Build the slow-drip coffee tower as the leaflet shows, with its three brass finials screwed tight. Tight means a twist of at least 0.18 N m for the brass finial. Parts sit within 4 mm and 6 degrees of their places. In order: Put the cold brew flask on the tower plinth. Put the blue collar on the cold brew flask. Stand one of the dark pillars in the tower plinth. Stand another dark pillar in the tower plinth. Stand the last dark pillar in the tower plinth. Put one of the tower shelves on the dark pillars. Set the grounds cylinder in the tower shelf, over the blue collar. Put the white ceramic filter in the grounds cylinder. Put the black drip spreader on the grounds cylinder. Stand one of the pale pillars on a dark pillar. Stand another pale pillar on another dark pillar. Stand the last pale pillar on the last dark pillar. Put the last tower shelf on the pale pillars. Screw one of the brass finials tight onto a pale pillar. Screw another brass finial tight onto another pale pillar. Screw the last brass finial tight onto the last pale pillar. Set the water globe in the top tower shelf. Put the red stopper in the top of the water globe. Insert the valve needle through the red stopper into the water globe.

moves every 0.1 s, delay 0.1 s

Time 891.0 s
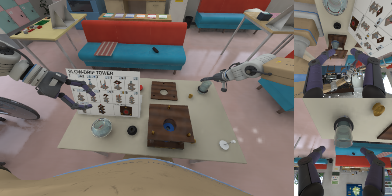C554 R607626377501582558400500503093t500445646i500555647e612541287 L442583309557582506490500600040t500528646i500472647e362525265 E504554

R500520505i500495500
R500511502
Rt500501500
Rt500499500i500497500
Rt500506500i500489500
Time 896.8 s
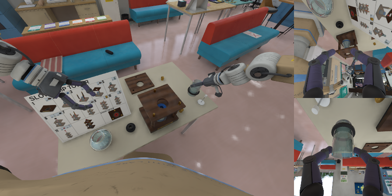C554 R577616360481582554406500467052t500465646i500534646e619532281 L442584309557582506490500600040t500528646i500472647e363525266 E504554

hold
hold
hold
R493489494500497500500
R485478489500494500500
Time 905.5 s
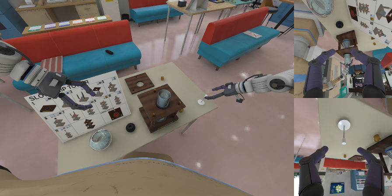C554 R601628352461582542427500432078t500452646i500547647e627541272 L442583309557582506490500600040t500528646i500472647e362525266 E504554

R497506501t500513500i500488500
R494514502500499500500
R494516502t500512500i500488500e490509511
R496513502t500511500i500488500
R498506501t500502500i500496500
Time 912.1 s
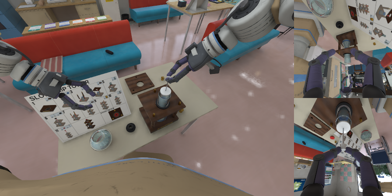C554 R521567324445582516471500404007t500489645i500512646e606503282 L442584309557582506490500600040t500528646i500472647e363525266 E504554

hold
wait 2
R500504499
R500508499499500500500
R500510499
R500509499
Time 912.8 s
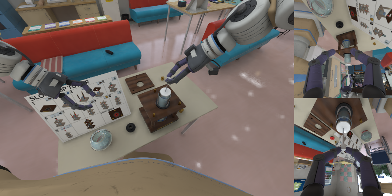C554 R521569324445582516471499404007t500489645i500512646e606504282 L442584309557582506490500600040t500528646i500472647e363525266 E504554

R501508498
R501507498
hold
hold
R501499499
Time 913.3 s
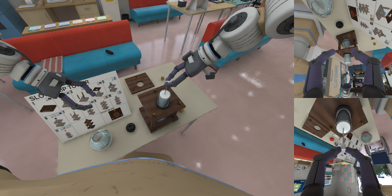C554 R520573324445582516471499404007t500489645i500512646e606507284 L442584309557582506490500600040t500528646i500472647e363525266 E504554

hold
R501501499
R501510499
R501520498
R501526499e498513507
R501528499500500500500e498514507
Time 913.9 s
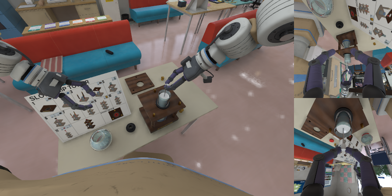C554 R520579324445582515471499404007t500489645i500512646e606509285 L442584309557582506490500600040t500528646i500472647e363525266 E504554

R501528499e499515507
R501527498
R501520499
R502515498
hold
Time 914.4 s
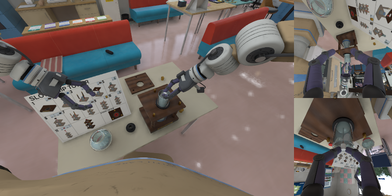C554 R520593324445582515472499404007t500489645i500512646e605516288 L442583309557582506490500600040t500528646i500472647e363525265 E504554

R501501499
hold
hold
Rt500515493i500476488 L507508499500503500500t500506500i500494500
R501498499t500505498i500491497 L513520498500507500500t500509500i500491500
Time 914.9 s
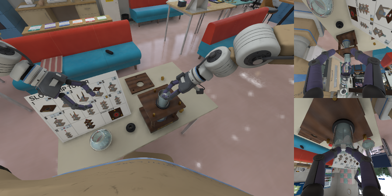C554 R520594324445582515471499404007t500489645i500512646e606517289 L442584309557582506490500600040t500528646i500472647e363525265 E504554

Rt500499500i500501500 L521533498500509500500
R501497499t500497500i500503500 L526542498500510500500
R503491498t500496500i500504500 L529548498501510500500
R507483496 L530554498501510500500e525518539
R513476495 L529555498501510500500e529522538
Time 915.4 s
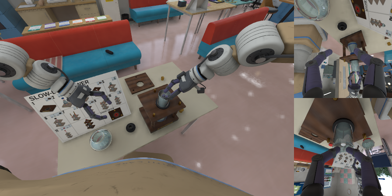C554 R521592324445582515471499404015t500484646i500516647e606517288 L454604308557582495508501600057t500537646i500463647e370529279 E504554

R520474493501501500500t500498500 L528556498501510500500e532526535
R535477491501502500500i500501500 L526556497501509500500e533530531
R550482488500502500500 L524555497501508500500e534533526
R561490485499502500500 L519546498501506500500e527529517
R566496484500503500500 L514537498501505500500e522525511
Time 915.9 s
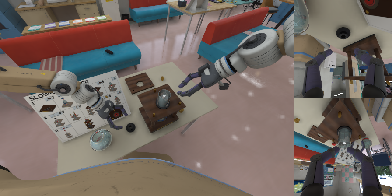C554 R538581320445582518469500405019t500482646i500518647e618512276 L467634307555582485525501597058t500537646i500463647e386542296 E504554

R568502483500503500500 L509527497501503500500e516519507
R568503484500503499500 L506517498e511512504
R562504485499502499500 L502508499
R553504487499502499500
R540504490499502499500 L499500499
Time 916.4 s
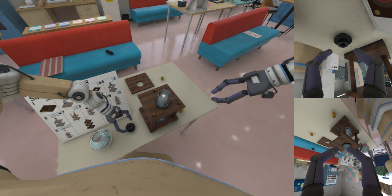C554 R571582313446581521464500407019t500482646i500518647e636520251 L470644307555582483529500596057t500537646i500463647e393551300 E504554

R526502493
R513501496
hold
hold
R499498499500501500500
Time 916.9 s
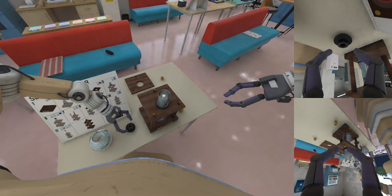C554 R581584311447582521462500407019t500482646i500518647e639525244 L470645307555582484528500596058t500537646i500463647e393551300 E504554

hold
hold
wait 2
R498499499
R497498499
hold
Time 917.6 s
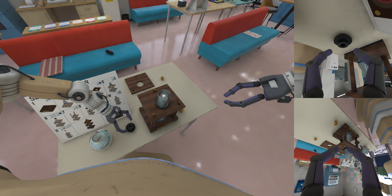C554 R581584311447582522462500408019t500482646i500518647e639525244 L470644307555582484528500596058t500537646i500463647e393551300 E504554

hold
hold
L502507499t500495500i500505500
L504515498
L504518497t500495500i500505500
L503513498t500495500i500505500
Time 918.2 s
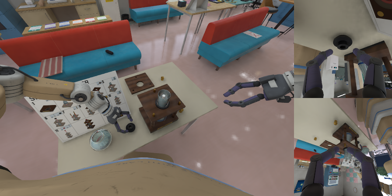C554 R580583311447582522462500408019t500482646i500518647e639525244 L472648307555582483528500596051t500534646i500466647e394553300 E504554

L502507498t500495500i500505500
L500502499t500495500i500505500
Lt500495500i500505500
Lt500495500i500505500
R499499499 Lt500495499i500508498
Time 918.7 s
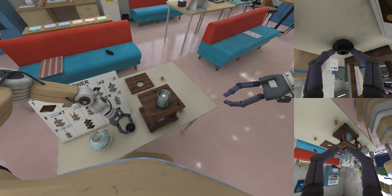C554 R580583311447582522462500408019t500482646i500518647e639525244 L472652306555582484528500596039t500527647i500471647e396556300 E504554

Lt500486495i500521493
Lt500478492i500533487
Lt500476491i500535485
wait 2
L500491499
L500482499
L501472500
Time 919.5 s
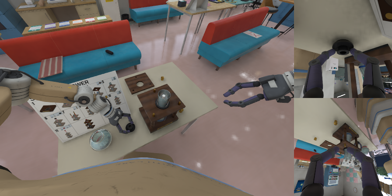C554 R580584311447582522462500408019t500482646i500518647e639525244 L472650306555582484528500596039t500527646i500472647e396556300 E504554

L503465500500499499500
L507453502500498499500
L510444502500497500500e496466503
L512438503500496500500e498463503
L515435504500496500500e501461502
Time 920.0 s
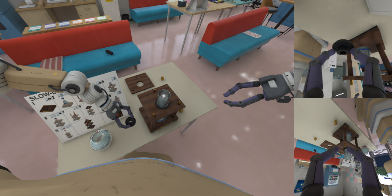C554 R580584311447582522462500408019t500482646i500518647e639525244 L476627307556582487524499597039t500527646i500472647e391544300 E504554

L518437505499496500500
L522437507499495500500
L527441509499495500500
L533445512500495500500
L540449515500494499500
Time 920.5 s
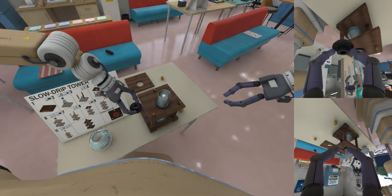C554 R580583311447582522462500408019t500482646i500518647e639525244 L487596312556582491516500599039t500527646i500472647e395525302 E504554

L544456517500494499500e540474509
L547469518500495500500e546479509
L549480519500495500500
L543493517500495499500
L533502513501496499500
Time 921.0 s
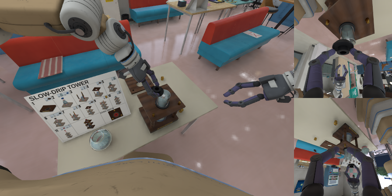C554 R580584311447582522462500408019t500482646i500518647e639525244 L511580321557582496506501600039t500527646i500472647e416513306 E504554

L518508508
L507511503
hold
L499502499
L499500498500499500500
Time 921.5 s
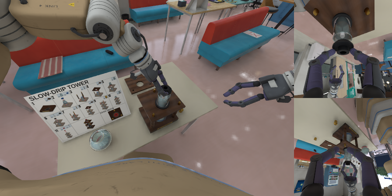C554 R580583311447582522462500408019t500482646i500518647e639525244 L518583324557582498504500600039t500527646i500472647e426516308 E504554

hold
L499499499
L498499499
L498504499
L498509499
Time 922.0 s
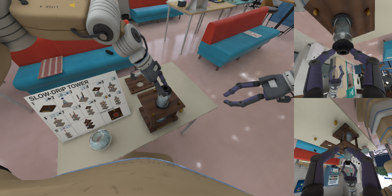C554 R580583311447582522462500408019t500482646i500518647e639525244 L518584324557582498503500600039t500527646i500472647e426516308 E504554

L498510500
L498509500
L498509499
L499508498
L499504498
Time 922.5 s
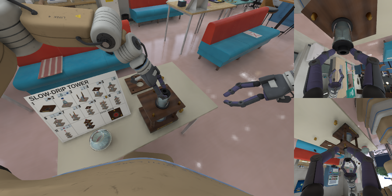C554 R580583311447582522462500408019t500482646i500518647e639525244 L518590325557582498503500600039t500527646i500472647e426520309 E504554

L499501499
hold
L498500499500500501500
hold
hold
hold
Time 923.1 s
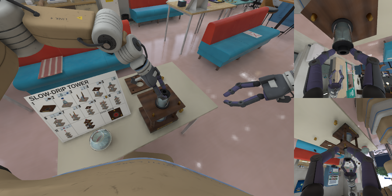C554 R580583311447582522462500408019t500482646i500518647e639525244 L518590325557582498503500600039t500527646i500472647e426520309 E504554

Lt500478491i500533486
L499499499t500487495i500522492
Lt500500499i500505498
Lt500506500i500496499
Lt500507500i500494499
L498497499i500493500
L496490498t500502500i500497500
L492483499
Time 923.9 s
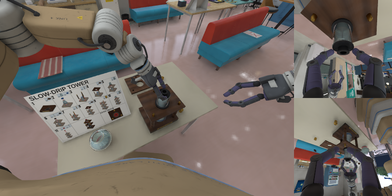C554 R580583311447582522462500408019t500482646i500518647e639525244 L518590325557582498503500600050t500534646i500467646e426520309 E504554

L483480501500498499500
L472482505500496498500
L456486509500492498500e458492491
L443489513500489498500
L435492515500487497500
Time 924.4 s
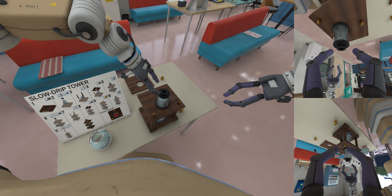C554 R580583311447582522462500408019t500482646i500518647e639525244 L507582327558581502497500600051t500534646i500466646e414516306 E504554

L433495516500487497500
L432496517500487497500
L432497517500488497500
L431497518501488497500
L432498518501488498500e463507467
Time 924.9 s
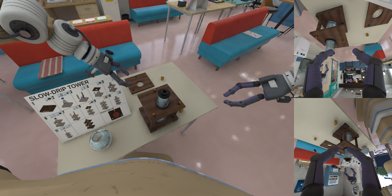C554 R580584311447582522462500408019t500482646i500518647e639525244 L473580336561578517474500596051t500534646i500466646e384519293 E504554

L433498518501488498500
L432497519501489498500
L433497519501490498500
L432499519501490499500
L432501519501490499500
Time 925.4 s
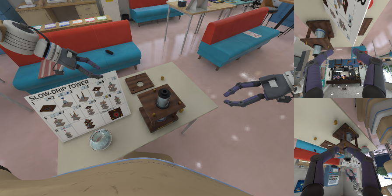C554 R581583311447582522462500408019t500482646i500518647e639525244 L439579347560574530455500589051t500534646i500466646e368524277 E504554

L432503518501490499500
L434509515501491499500e494503491
L435517512501491499500
L437525508501492500500
L441533504501492500500
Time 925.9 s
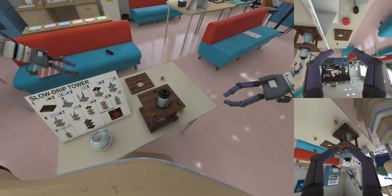C554 R581583311447582522462500408019t500482646i500518647e639525244 L404583356556572541441501581051t500534646i500466646e364528270 E504554

L451536498501493500500
L461537493501494500500
L475533492501495500500
L487528493501496500500
L498520497
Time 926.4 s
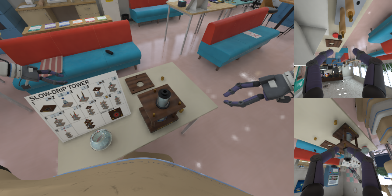C554 R581583311447582522462500408019t500482646i500518647e640525244 L380601355553571547433501574051t500534646i500466646e363535268 E504554

L503514500
L504506501
hold
hold
hold
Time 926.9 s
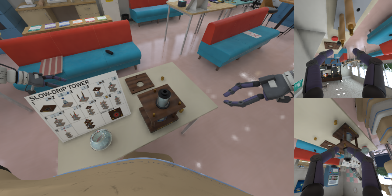C554 R581584311447582522462500408019t500482646i500518647e639525244 L380608355552571548431500573051t500534646i500466646e363538268 E504554

hold
hold
L501498500
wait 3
L505509501t500495500i500505500
L508519504
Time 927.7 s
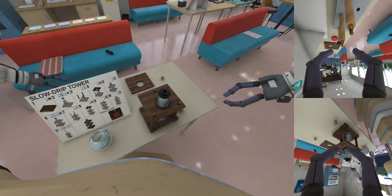C554 R581583311447582522462500408019t500482646i500518647e640525244 L380608355552571549431500573051t500534646i500466646e363538268 E504554

L510526506
L510526507t500495500i500504500
L508523506i500504500
L506517504t500496500i500504500
L504509501t500496500i500504500
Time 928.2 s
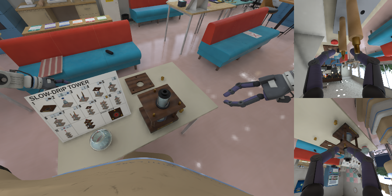C554 R581584311447582522462500408019t500482646i500518647e639525244 L384620359552571548432500573037t500526646i500473646e366543274 E504554

L502502500t500496500i500504500
Lt500496500i500504500
L500498499t500496500i500504500
Lt500496500i500504500
Lt500496500i500504500
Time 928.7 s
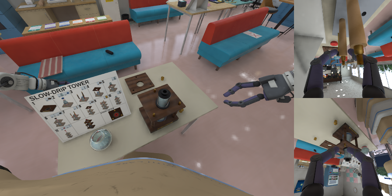C554 R581583311447582522462500408019t500482646i500518647e639525244 L385623359552571548431500573025t500520646i500478646e367545275 E504554

Lt500496500i500504500
Lt500496500i500504500
Lt500496499i500507498
Lt500488495i500519492
Lt500480490i500530485
Lt500479489i500531484
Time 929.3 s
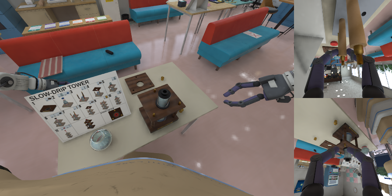C554 R581584311447582522462500408019t500482646i500518647e639525244 L385623359552571548431500573017t500516646i500482646e367545275 E504554

L501493499t500479490i500531484
L501486499
L500480499
L500478499
L501474499
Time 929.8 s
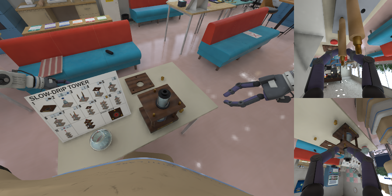C554 R581583311447582522462500408019t500482646i500518647e640525244 L385619359551571549431500573015t500515645i500483646e366543274 E504554

L504470499500501500500
L510460499499503501500e498480500
L517451499499504501500e499476500
L525449501499505501500
L533458503499505501500
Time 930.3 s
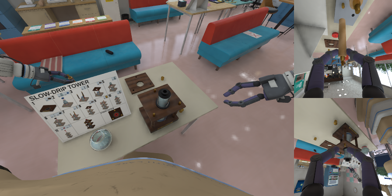C554 R581583311447582522462500408019t500482646i500518647e640525244 L389601359552571547433500575015t500515645i500483646e364534271 E504554

L544467509499505500500
L554474514500505500500
L562480518500505499500
L565486519500505499500
L566489519500505499500
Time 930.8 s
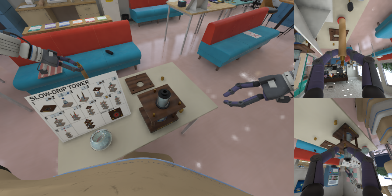C554 R581584311447582522462500408019t500482646i500518647e639525244 L412586365555572542440500580015t500515645i500483646e369528279 E504554

L566490518501504499500e530494532
L565491515501504499500e532493530
L566491511501505499500
L566491504501505499500
L567492497501505499500
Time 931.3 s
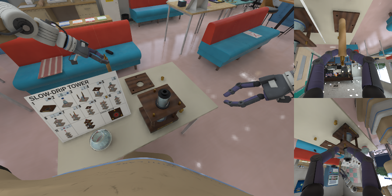C554 R580583311447582522462500408019t500482646i500518647e639525244 L446581374559571537447500585015t500515645i500483646e384525294 E504554

L565492487501505499500
L563492479501505499500
L560491474501505499500e524494511
L561491471501505499500
L559491470500505499500
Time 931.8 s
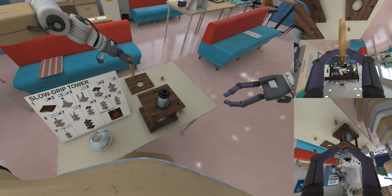C554 R580584310447582522462500408019t500482646i500518647e639525243 L480578367563570532455500589015t500515645i500483646e398523302 E504554

L559491468500506499500
L559491466500506499500
L557491465500506500500
L556491463500506500500e541493506
L556491461500507500500e543491503
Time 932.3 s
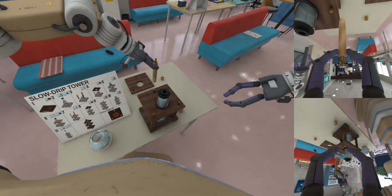C554 R580584311447582522462500408019t500482646i500518647e639525243 L511574351567570526464500593015t500515645i500483646e414520308 E504554

L551493458500507499500e540493501
L544495456500506500500
L534499455500505500500
L524504460500505500500
L514509472500504500500
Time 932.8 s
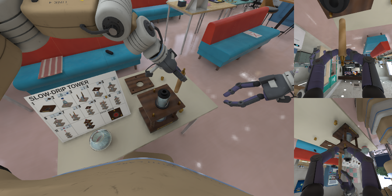C554 R580584311447582522462500408019t500482646i500518647e639525244 L536572330568570519474500597015t500515645i500483646e433517308 E504554

L505511486
L500509494
hold
hold
L499498499
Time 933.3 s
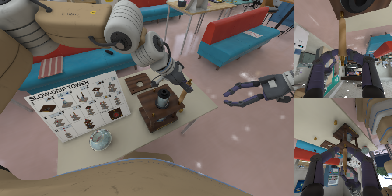C554 R580584311447582522462500408019t500482646i500518647e639525244 L540577322569571516477500597015t500515645i500483646e437519308 E504554

hold
hold
L498499499
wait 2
L498499499
L498503500
L498508500499500500500
L498510500
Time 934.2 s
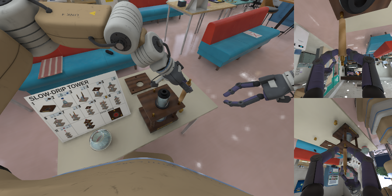C554 R580584311447582522462500408019t500482646i500518647e639525244 L540577323569571516477500597015t500515645i500483646e436520309 E504554

L498509500499500500500
L498507500
L499506499
L499504498
hold
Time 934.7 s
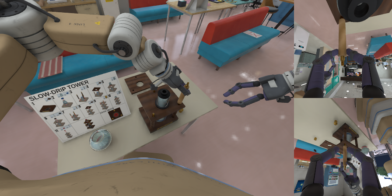C554 R580584311447582522462500408019t500482646i500518647e639525244 L539582323569571515477501597015t500515645i500483646e436523309 E504554

hold
hold
L499502499
L499506499
L499508499
L498507499
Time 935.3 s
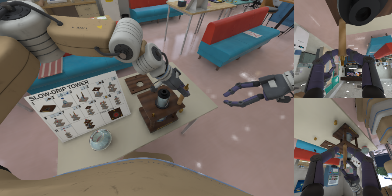C554 R580584311447582522462500408019t500482646i500518647e639525244 L539584323569571515477501597015t500515645i500483646e437525309 E504554

L498504499
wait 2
L499499499t500490496i500517493
Lt500500501i500501500
Lt500502500i500498500
L498497499t500504500i500496500
